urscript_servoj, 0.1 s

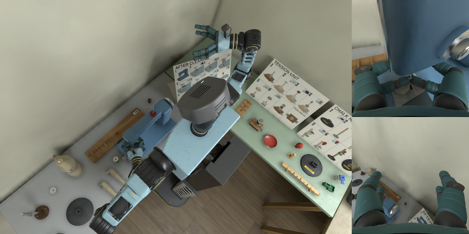R joints 12 61 66 142 -65 89 -79, 304 -265 619, 78 56 -28, 61 -79 10, 112, tips 19 -66 131, 19 66 131, -19 66 131, -19 -66 131. L joints -1 65 -76 120 96 43 37, 320 137 97, 81 -48 -33, -47 -88 13, 42, tips 19 34 128, 19 -24 121, -19 -8 108, -19 7 109. Torso joints 810. Base. Camera 0 307 1290, 18 -35 -92, -73 -68 12
servoj([0.2157, 1.0653, 1.1465, 2.4699, -1.1398, 1.5463, -1.3715]) # right
rq_move(0) # right
set_thumb([0.019, -0.066, 0.131]) # right
set_index([0.019, 0.066, 0.131]) # right
set_middle([-0.019, 0.066, 0.131]) # right
set_ring([-0.019, -0.066, 0.131]) # right
servoj([-0.0108, 1.1382, -1.3287, 2.1017, 1.6836, 0.7498, 0.6396]) # left
rq_move(160) # left
set_thumb([0.019, 0.034, 0.128]) # left
set_index([0.019, -0.024, 0.121]) # left
set_middle([-0.019, -0.008, 0.108]) # left
set_ring([-0.019, 0.007, 0.109]) # left
set_torso([0.810])
set_base([0.000, 0.000, 0.0000])

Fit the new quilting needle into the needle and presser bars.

servoj([-0.0168, 1.1320, -1.3290, 2.1020, 1.6921, 0.7660, 0.5835]) # left
set_middle([-0.019, -0.007, 0.107]) # left
set_ring([-0.019, 0.006, 0.108]) # left
